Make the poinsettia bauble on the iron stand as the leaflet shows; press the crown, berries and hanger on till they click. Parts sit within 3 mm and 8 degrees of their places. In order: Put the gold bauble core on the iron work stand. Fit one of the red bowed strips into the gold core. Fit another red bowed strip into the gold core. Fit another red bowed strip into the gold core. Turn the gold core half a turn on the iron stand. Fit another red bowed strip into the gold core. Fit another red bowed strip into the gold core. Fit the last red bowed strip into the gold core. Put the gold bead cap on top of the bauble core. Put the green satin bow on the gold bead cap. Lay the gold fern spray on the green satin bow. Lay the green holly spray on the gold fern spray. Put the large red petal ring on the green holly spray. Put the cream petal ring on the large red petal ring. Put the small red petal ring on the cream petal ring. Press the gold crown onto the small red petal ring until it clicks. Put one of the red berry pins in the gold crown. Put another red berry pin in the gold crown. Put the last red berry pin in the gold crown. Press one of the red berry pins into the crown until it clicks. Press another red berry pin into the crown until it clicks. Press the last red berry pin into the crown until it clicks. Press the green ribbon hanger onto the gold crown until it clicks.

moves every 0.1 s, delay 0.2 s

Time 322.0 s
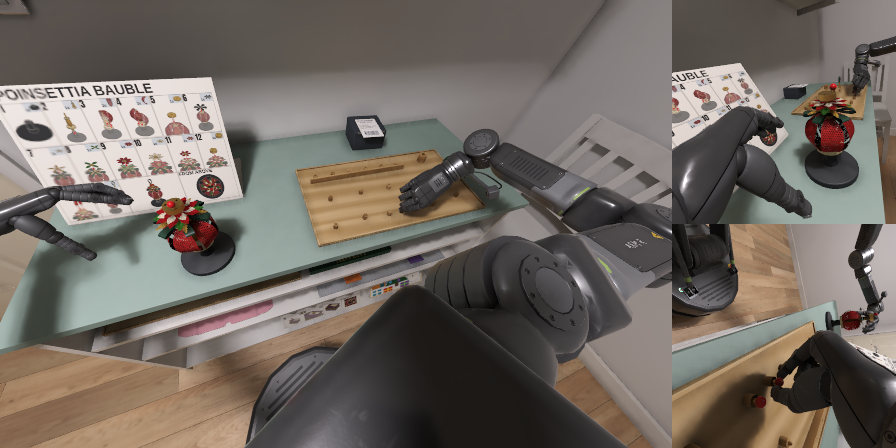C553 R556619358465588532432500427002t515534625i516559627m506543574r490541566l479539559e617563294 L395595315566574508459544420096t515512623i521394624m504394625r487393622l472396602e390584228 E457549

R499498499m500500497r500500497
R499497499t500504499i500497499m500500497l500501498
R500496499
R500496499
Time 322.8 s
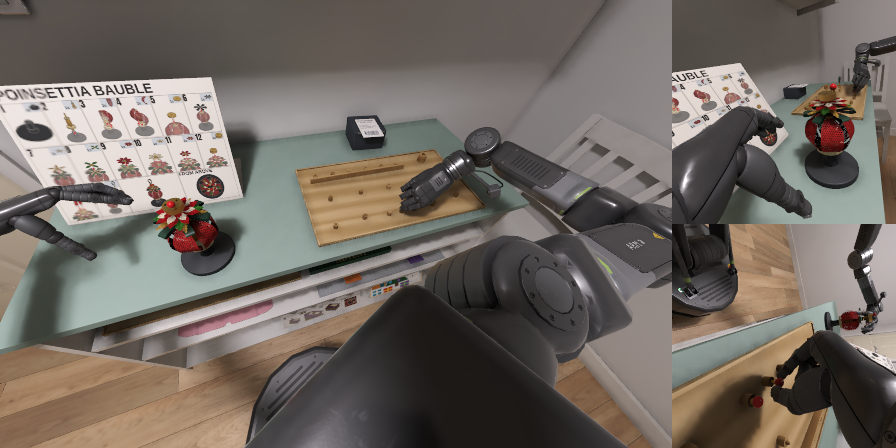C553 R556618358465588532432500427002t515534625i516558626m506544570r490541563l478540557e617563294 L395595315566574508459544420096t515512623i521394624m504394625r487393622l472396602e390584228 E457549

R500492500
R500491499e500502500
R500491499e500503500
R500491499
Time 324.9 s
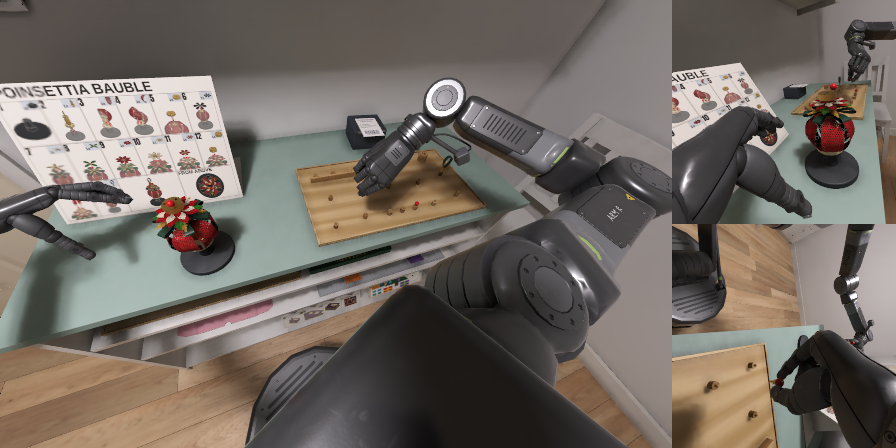C553 R522594347462589526447502415002t515534625i516558626m506544570r490541563l478540557e609556313 L396595314566574508459544420096t515512623i521394624m504394625r487393622l472396602e390584228 E457549

R451477484501494501500
R452477484500494500500
R451477484501494500500e459479532 Le501500500
R451478484501494500500e457476529
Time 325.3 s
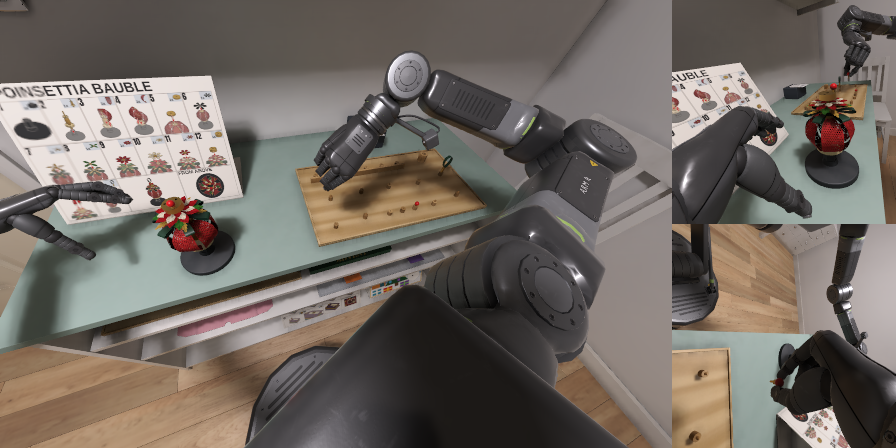C553 R501585341460588524455503411002t515534625i516558626m506544570r490541563l478540557e597551328 L396595314566574508459544420096t515512623i521394624m504394625r487393622l472396602e390584228 E457549

R451479484501494500500
R450481483500494500500
R450481484501494501500
R450482484501493501500e447481515
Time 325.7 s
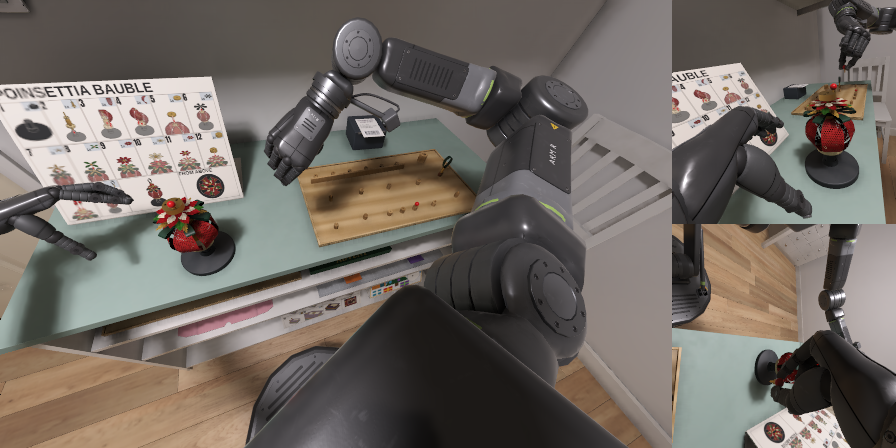C553 R478575334458589520464505407002t515534625i516558626m506544570r490541563l478540557e579542341 L396595314566574508459544420096t515512623i521394624m504394625r487393622l472396602e390584228 E457549

R449482483501493501500e445480511
R449484483501493500500e444482507
R449487483501493500500e443485503
R448492483501493500500e444490500
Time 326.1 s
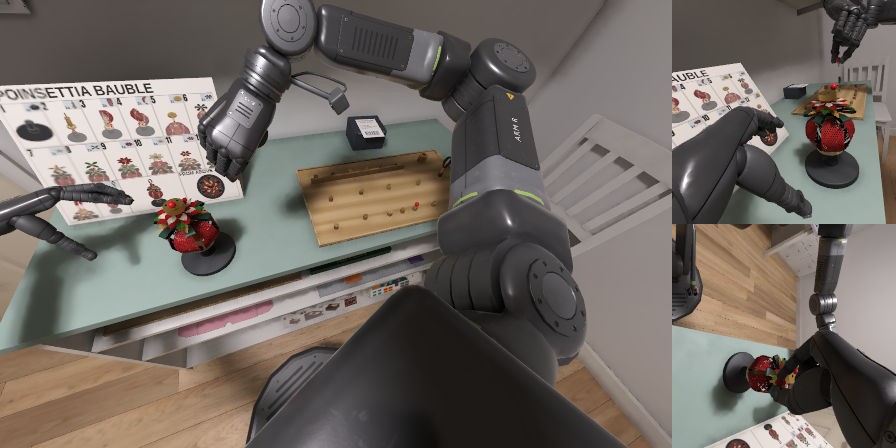C553 R457568328457588517473505404002t515534625i516558626m506544570r490541563l478540557e557535347 L396595315566574508459544420096t515512623i521394624m504394625r487393622l472396602e390585228 E457549

R450497484501492501500e444495497
R460508486501492501500e454503497
R472517490501493501500e467507497
R486518495501495501500
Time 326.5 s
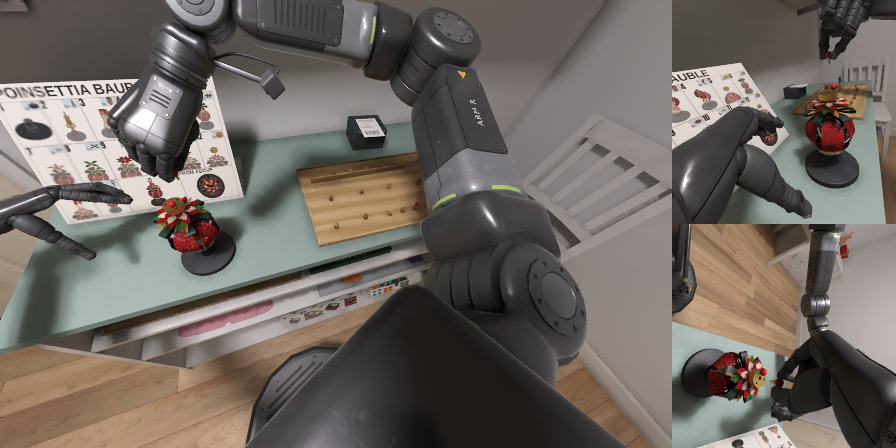C553 R436565321456589513484506402002t515534625i516558626m506544570r490541563l478540557e533529348 L396595314566574508460544420096t515512623i521394624m504394625r487393622l472396602e390585228 E457549

R496513498
R501507500
hold
hold
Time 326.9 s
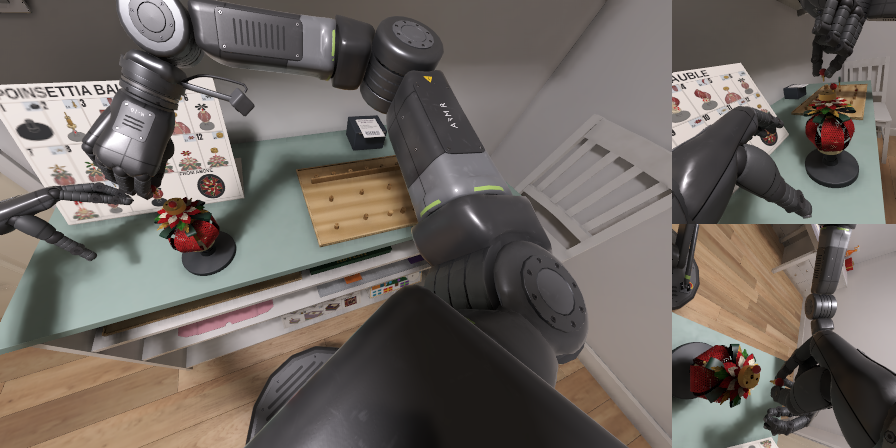C553 R428572319454588510491507401002t515534625i516558626m506544570r490541563l478540557e524532347 L396595314566574508460544420096t515512623i521394624m504394625r487393622l472396602e391585228 E457549

hold
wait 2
R502499499
hold
R502499500
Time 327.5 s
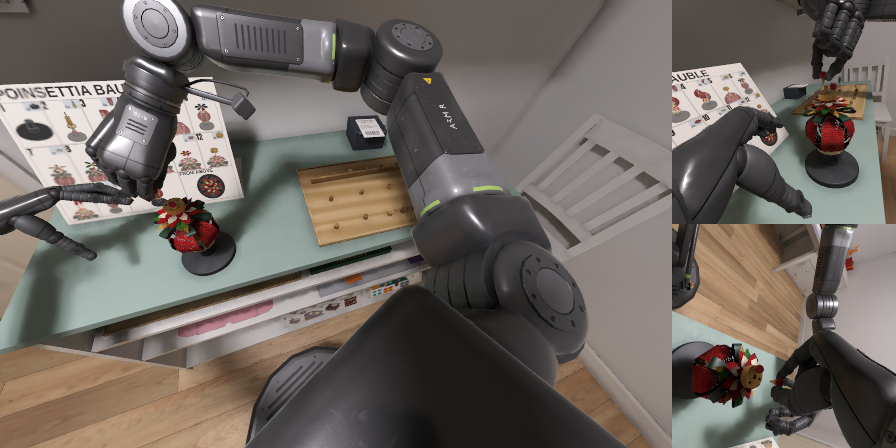C553 R428572319454588511491507401002t515534625i516558626m506544570r490541563l478540557e524533347 L396595314566574508460544420096t515512623i521394624m504394625r487393622l472396602e390585228 E457549

hold
hold
R501495499
R501493499
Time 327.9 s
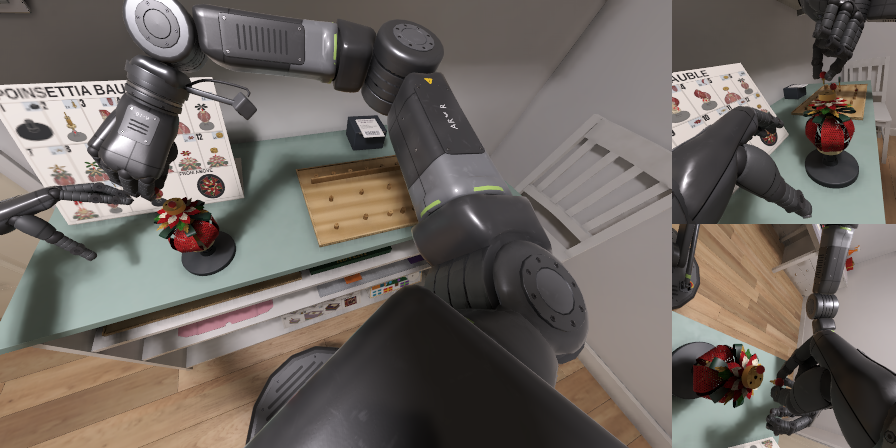C553 R428572319454588511491507401002t515534625i516558626m506544570r490541563l478540557e525533347 L396595314566574508460544420096t515512623i521394624m504394625r487393622l472396602e390585228 E457549

R501500499499499501500
R500511499499499502500
R501514499
R501510499
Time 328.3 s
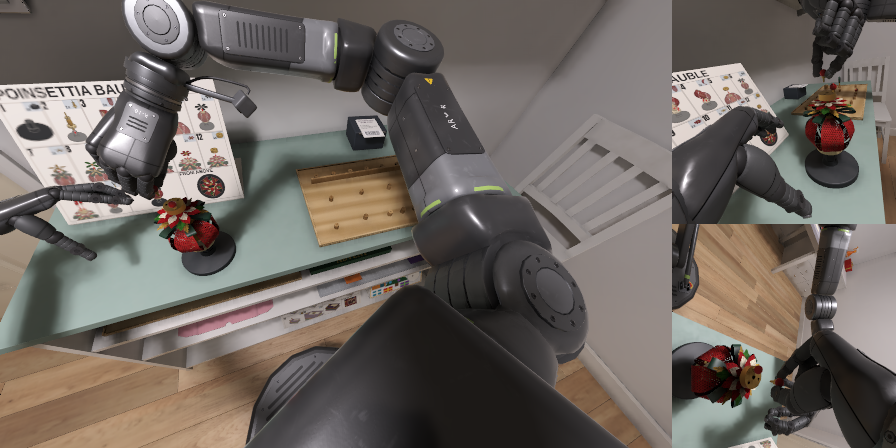C553 R428572319453588510492506401002t515534625i516558626m506544570r490541563l478540557e525533348 L396595314566574508460545420096t515512623i521394624m504394625r487393622l472396602e390585228 E457549

R501505499
hold
hold
hold
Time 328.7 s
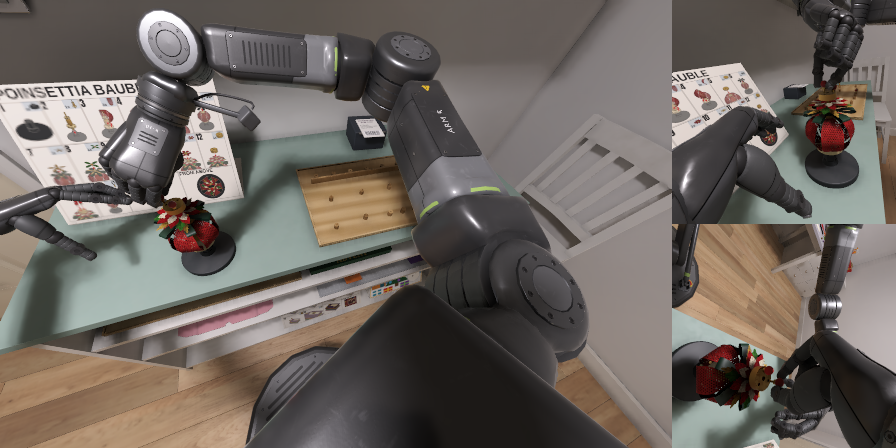C553 R428576319452587509492506401002t515534625i516558626m506544570r490541563l478540557e526536348 L396595314566574508460544420096t515512623i521394624m504394625r487393622l472396602e390585228 E457549

R501499499499499500500
R501499499498499501500
hold
R501499500
R501501499
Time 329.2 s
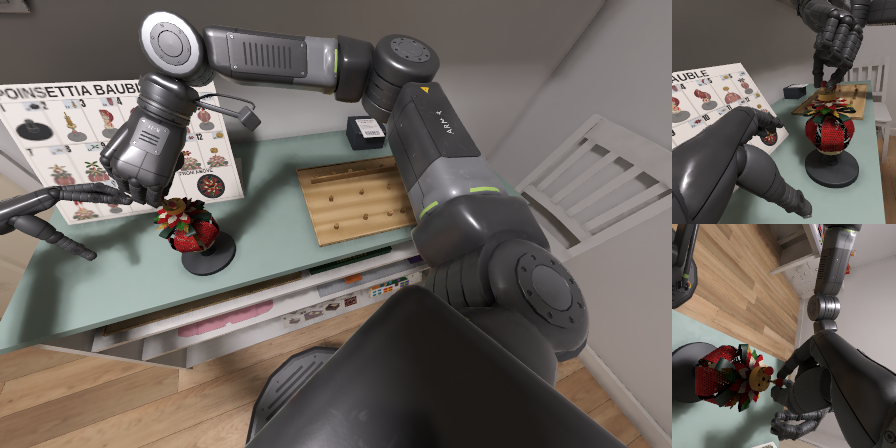C553 R428576319452587507493504400002t515534625i516558626m506544570r490541563l478540557e526537348 L396595314566574508460544420096t515512623i521394624m504394625r487393622l472396602e390585228 E457549

R501503499
R501505499
R501505500
hold
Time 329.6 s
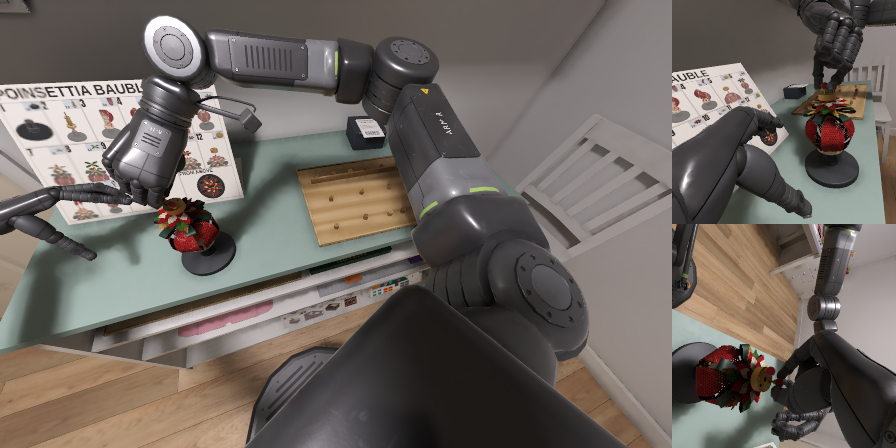C553 R428577319452587507493504400002t515534625i516558626m506544570r490541563l478540557e526538349 L396595314566574508460544420096t515512623i521394624m504394625r487393622l472396602e390585228 E457549

hold
hold
Rt500502499i500498499
Rt500501500i500499500
